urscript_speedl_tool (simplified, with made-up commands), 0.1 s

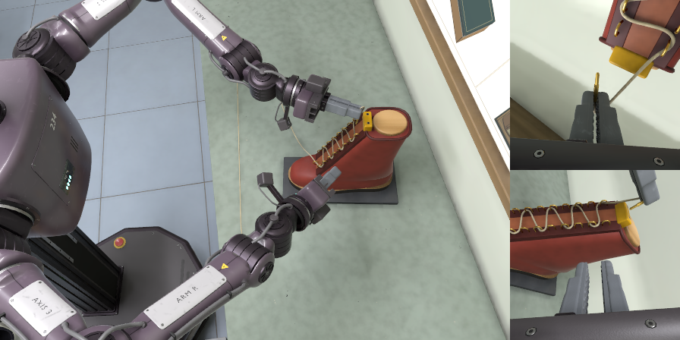R 94 844 481, 59 31 75, 49 -87 -3, 12. L 151 783 599, 92 8 -38, 34 31 89, 3. Base. Camera 1103, -7 86 51, 100 8 0

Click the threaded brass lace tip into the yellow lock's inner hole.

right: speedl(in_tool([0.000, 0.000, 0.000, 0.00, 0.00, 0.00]), a=5)
right: rq_move(227)
left: speedl(in_tool([-0.004, -0.001, 0.002, 0.16, -0.14, 0.65]), a=5)
left: rq_move(254)
set_base([0.000, 0.000, 0.00])
